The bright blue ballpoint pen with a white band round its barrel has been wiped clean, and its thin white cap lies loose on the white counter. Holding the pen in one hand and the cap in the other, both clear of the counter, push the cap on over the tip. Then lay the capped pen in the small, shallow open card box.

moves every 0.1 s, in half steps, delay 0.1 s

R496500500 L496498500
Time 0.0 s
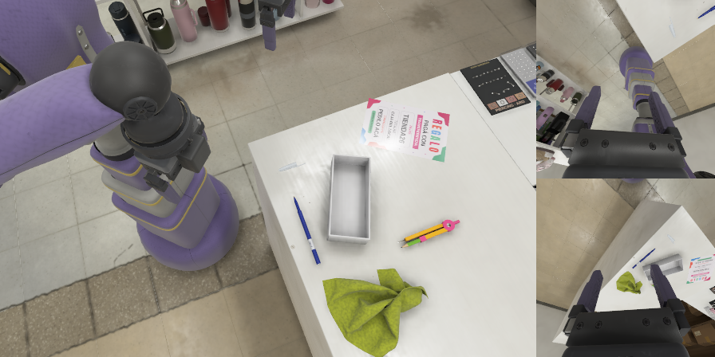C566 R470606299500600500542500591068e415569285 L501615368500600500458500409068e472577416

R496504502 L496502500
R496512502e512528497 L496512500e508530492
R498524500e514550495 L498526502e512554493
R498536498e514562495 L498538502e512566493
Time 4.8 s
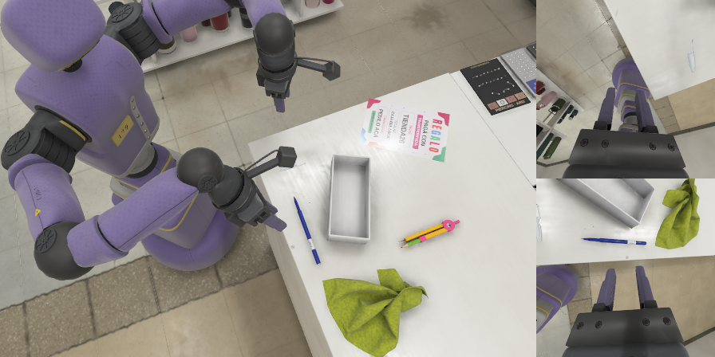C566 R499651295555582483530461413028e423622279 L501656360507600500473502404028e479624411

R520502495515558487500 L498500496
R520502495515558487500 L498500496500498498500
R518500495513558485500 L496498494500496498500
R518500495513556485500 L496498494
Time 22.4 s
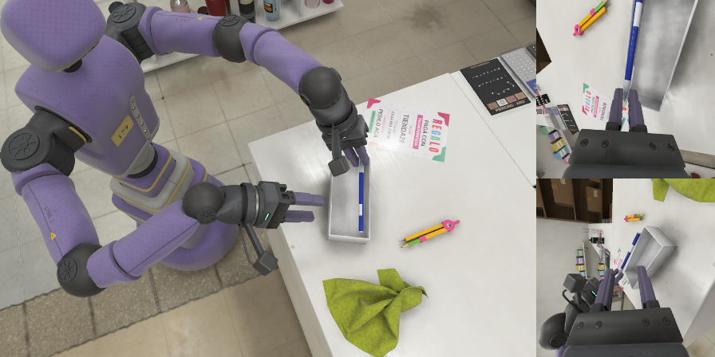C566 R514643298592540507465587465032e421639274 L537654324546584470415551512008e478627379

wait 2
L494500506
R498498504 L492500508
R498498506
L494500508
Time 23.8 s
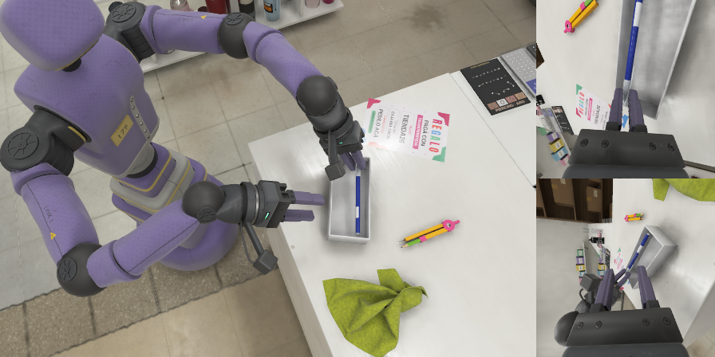C566 R515643298591540507465587465032e421639274 L537662325547583470415552511008e480631383

L496526504
L494520504
L494512504
L496506504
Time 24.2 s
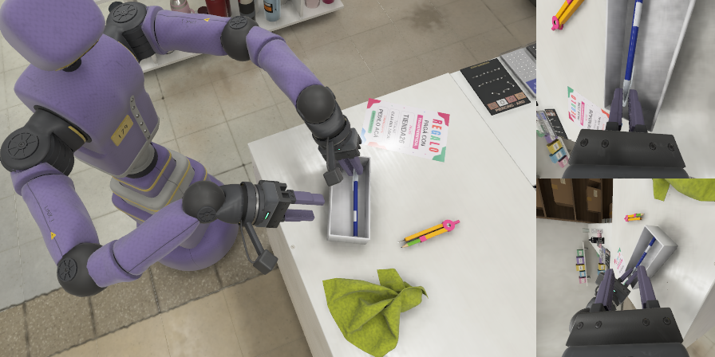C566 R515643298592540507465587465032e421639274 L537667325547583470415552511008e480633384

hold
hold
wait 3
L496496502
hold
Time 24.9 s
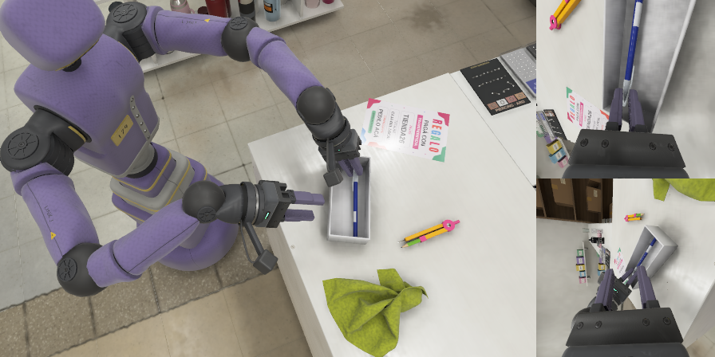C566 R515643298592540507465587465032e421639274 L537667324547583470415552511008e480633384

hold
hold
L494500504500500500510
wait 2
L496498504
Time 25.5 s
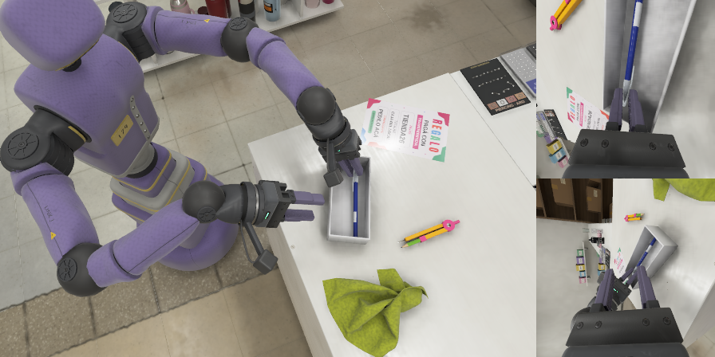C566 R515643298592540507465587465032e421639274 L537667324547583470415552511018e480633384

L496482504
L494452504
L489424509
L483408521
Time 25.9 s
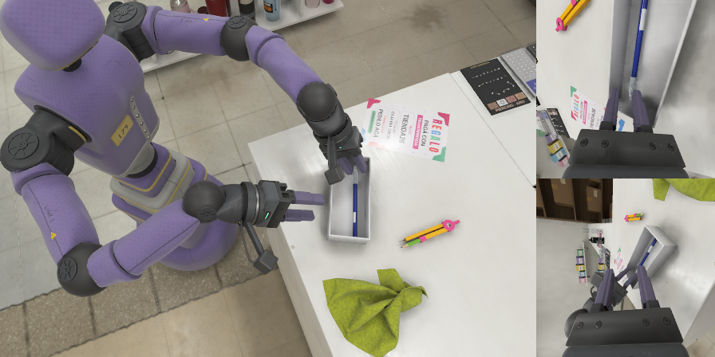C566 R515643298592540507465587465032e421639274 L537660325546583470415551511018e479629383

L474408533
L468422540
L468440540e496466532
L474456533e495476524
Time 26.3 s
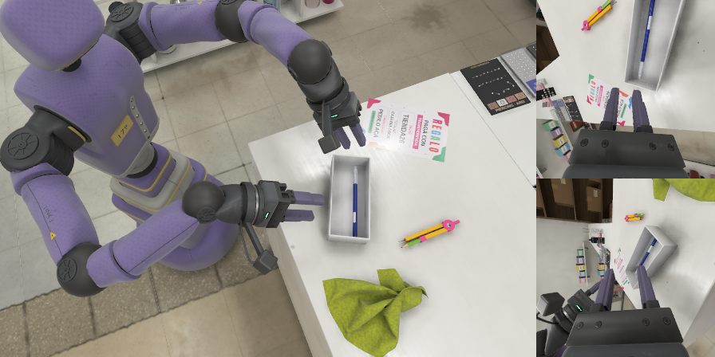C566 R515642298592540507465587465032e421639274 L532642331547583470415552511018e479620391

L483472521
L489488509
hold
hold
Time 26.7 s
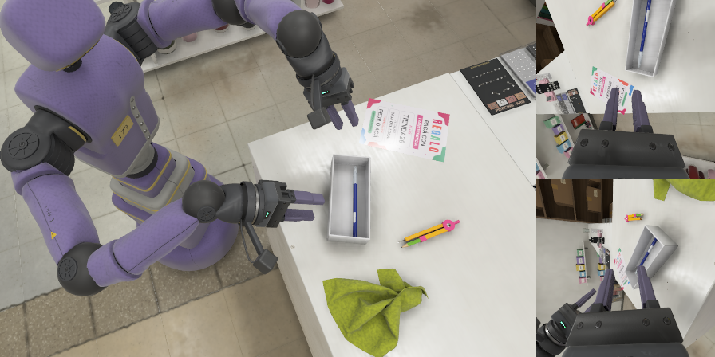C566 R515643298592540507465587465032e421639274 L529637335547583470415552511018e478618393

hold
hold
hold
L498500502
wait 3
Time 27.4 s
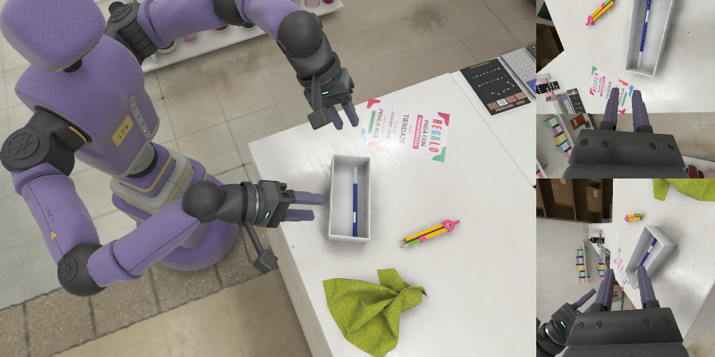C566 R515643298592540507465587465032e421639274 L530637334547583470415551511018e478618393

hold
hold
hold
hold
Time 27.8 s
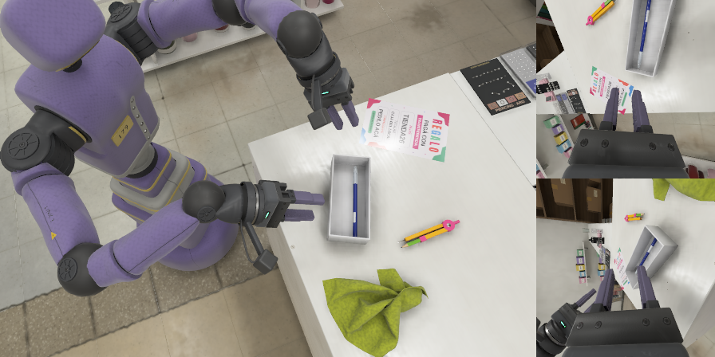C566 R515643298592540507465587465032e421639274 L530637334547583470415552511018e478618393

hold
hold
hold
hold
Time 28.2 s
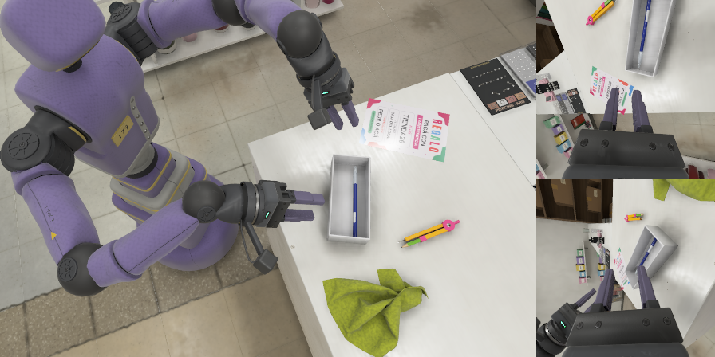C566 R515643298592540507465587465032e421639274 L530637334547583470415552511018e478618393

done
